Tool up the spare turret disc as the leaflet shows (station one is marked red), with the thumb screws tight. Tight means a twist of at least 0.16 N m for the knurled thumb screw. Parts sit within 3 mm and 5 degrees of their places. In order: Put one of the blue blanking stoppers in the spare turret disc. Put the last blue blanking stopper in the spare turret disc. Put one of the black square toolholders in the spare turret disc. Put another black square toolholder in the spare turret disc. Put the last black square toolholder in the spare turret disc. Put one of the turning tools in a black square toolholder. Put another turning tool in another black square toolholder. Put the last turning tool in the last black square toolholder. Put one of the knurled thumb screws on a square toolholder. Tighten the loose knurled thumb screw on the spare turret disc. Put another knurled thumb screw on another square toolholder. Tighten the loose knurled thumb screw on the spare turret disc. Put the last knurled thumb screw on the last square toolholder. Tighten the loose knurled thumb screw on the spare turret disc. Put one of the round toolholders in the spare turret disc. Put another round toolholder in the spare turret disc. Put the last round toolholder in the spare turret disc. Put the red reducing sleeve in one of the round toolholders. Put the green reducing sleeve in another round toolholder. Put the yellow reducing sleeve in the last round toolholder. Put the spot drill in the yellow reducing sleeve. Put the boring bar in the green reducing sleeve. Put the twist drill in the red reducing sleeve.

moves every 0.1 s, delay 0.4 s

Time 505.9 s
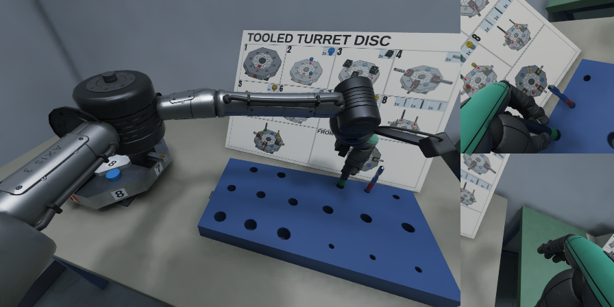C540 R619522272500600500567500574096t515488623i521606624m504606625r487607622l472604602e625531195 L565584331500600501426500432009t515467625i524445626m506441626r490460566l479461559e462533313 E517532

L500484500r500500497l501499498
L500476499i499505498m499508497r500500497l500500498
L500473499l500500498
L500469500t501488496r500500497l500500498e500484498
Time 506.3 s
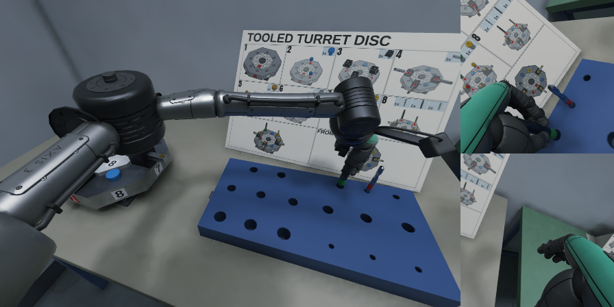C540 R619522272500600500567500574096t515488623i521606624m504606625r487607622l472604602e624531195 L565584331499600500426500432007t515465624i524446625m506440625r490460563l479461557e462533313 E517532

L499467500t501486495m500508496l500499498
L495462501t501485495m500509496r500499497l500499498
L487459504i499505499l500499498
L467463511500498500500m500510496l500499498
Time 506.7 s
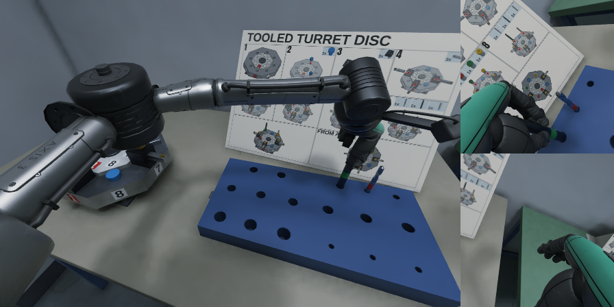C540 R619522272500600500567500574096t515488623i521606624m504606625r487607622l472604602e624531195 L566575331500600501426500432006t516465624i524448625m506441625r490460560l479460555e462528313 E517532

L447472517500497500500t500486495i498505498r500499499e453490503
L435479521500497500500e441494501
L432483522500497500500e439498497
L432484521500497500500r499498499e441502493
